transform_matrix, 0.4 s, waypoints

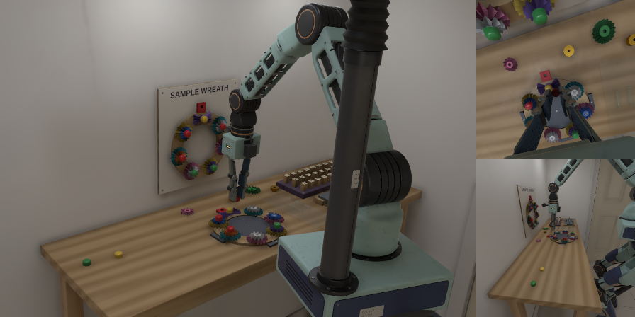R 541 95 856, 3 2 -100, 34 -94 -1, 19. Base. Camera -780 593 1490, 88 -33 -35, -33 -94 5
matrix: 0.940 0.341 0.031 0.541 0.340 -0.940 0.019 0.095 0.035 -0.007 -0.999 0.856; gripper: 0.019
base: 0.000 0.000 0.000

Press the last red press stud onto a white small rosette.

matrix: 0.934 0.357 0.021 0.533 0.357 -0.934 0.015 0.043 0.025 -0.006 -1.000 0.848; gripper: 0.000
